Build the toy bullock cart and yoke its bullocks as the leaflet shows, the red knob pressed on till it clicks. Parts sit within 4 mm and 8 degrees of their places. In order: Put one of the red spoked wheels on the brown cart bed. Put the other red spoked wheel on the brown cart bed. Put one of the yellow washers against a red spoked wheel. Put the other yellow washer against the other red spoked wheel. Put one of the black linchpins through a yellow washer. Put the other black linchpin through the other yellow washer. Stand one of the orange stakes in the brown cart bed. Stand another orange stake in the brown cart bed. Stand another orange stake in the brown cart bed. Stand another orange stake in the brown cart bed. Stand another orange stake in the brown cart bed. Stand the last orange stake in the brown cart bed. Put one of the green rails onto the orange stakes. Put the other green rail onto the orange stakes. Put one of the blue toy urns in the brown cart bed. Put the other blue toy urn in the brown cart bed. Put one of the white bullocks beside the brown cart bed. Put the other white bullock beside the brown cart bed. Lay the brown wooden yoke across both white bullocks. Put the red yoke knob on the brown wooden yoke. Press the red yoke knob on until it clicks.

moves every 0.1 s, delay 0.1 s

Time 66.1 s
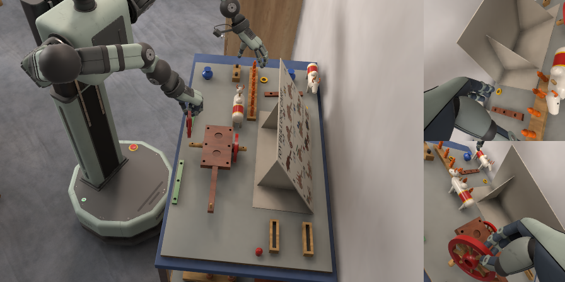C551 R488737467494600500600506505005t512527604i520546605m504545605r491536547e414656431 L542747536506600495423507563081t513510603i518411604m503410605r489410602e499689618

B496526453
B497521463
B498515472
B499509483
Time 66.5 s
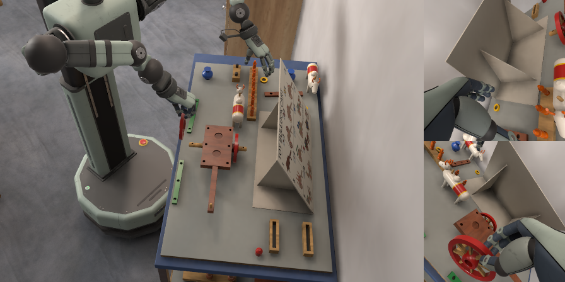C551 R484737465494600500600506494005t512527604i520546605m504545605r491536547e407656438 L546747528505600495431507572081t513510603i518411604m503410605r489410602e512689614

hold
hold
hold
hold
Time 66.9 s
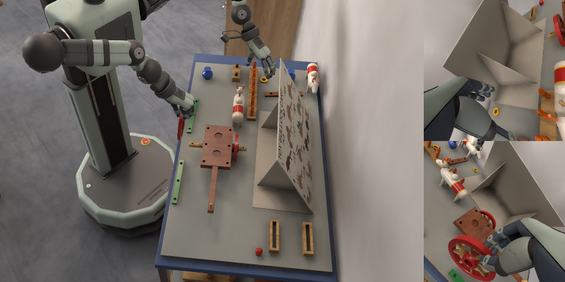C551 R483737465494600501600506493005t512527604i520546605m504545605r491536547e406656439 L546747527505600495432507573081t513510603i518411604m503410605r489410602e513689613

hold
hold
hold
hold
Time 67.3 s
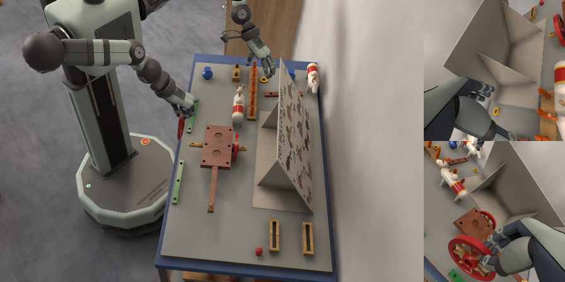C551 R483737465494600500600507493005t512527604i520546605m504545605r491536547e406656439 L546747527505600494432507573081t513510603i518411604m503410605r489410602e513689614

R498501500 L498499498
R499509501 L495501488500503500500t500497501i500503501m500504500r500504500
R500520502 L491503475501507500500t500496501i500505501m500505500r500505500
R501532503 L488505460501510501500t500495501m500505500r500505500
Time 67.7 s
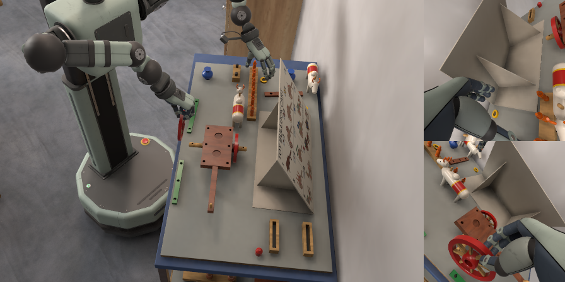C551 R483741466494600500600507493005t512527604i520546605m504545605r491536547e408658438 L545748522505600495435507576081t513508604i518414605m503413605r490413602e515685609

R501539503 L485506450501512501500t500495500i500505500m500505500r500505500
R501541503 L482507446501514501500t500494500i500505500m500505500r500505500
R501539503 L482507445501515501500t500495500i500505500m500505500r500505500
R500531503 L481507445501515501500t500494500i500505500m500505500r500505500
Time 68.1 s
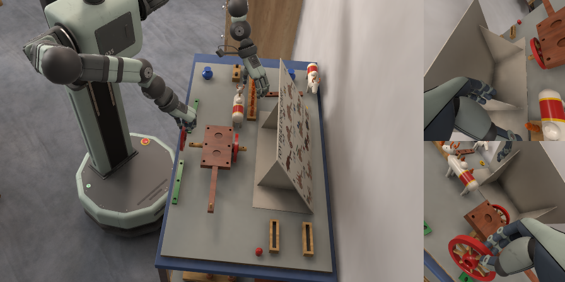C551 R485758467493600501599507493005t512527604i520546605m504545605r491536547e417666437 L538752501502600497450504587069t513501604i518420605m503419605r490419602e521676588

R499522502 L481507445501515501500t500494500i500505500m500505500r500505500e508497444
R498511501 L481507444501515500500t500495500i500505500m500505500r500505500e505502444
L482507445501514500500t500494500i500505500m500505500r500505500
L482507446501514501500t500495500i500505500m500505500r500505500
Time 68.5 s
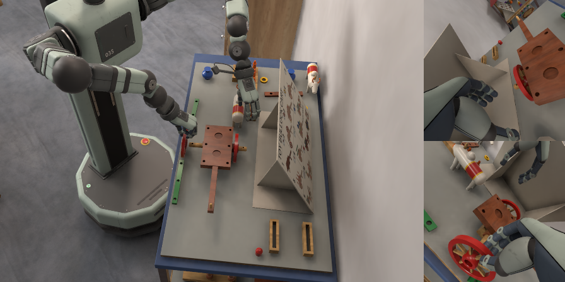C551 R485764467493600500600507493005t512527604i520546605m504545605r491536547e419670437 L530755478500600499470501595057t513495604i518426605m504425605r490425602e522675565

L483507451501513501500t500495500i500505500m500505500r500505500
L487510464500509500500t500495500i500505500m500505500r500505500
L492512479500506499500t500495500i500505500m500505500r500505500
L497509492t500496500i500505500m500505500r500505500
